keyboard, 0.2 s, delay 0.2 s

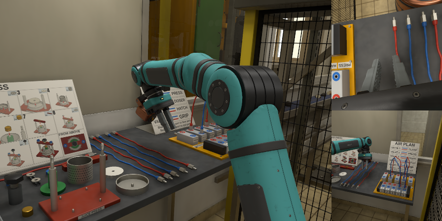R 26 285 966, 45 85 -28, -63 9 -77, 22. Base. Camera 402, 1 22 97, 100 -4 0

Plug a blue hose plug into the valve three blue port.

> d8 f18 s32 k2 e4
